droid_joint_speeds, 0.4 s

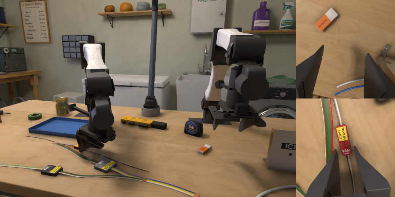R joints 27 43 73 73 99 -44, 423 -175 13, -7 -21 -98, -95 31 0, 30. L joints 0 31 70 86 89 2, 397 293 105, -12 -2 -99, -3 100 -2, 75. Camera 985 130 333, -96 -14 -24, -15 99 0

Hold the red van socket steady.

[0.00, 0.00, 0.01, -0.01, 0.00, 0.00, 0.91, 0.00, 0.00, 0.00, 0.00, 0.00, 0.00, 0.00]
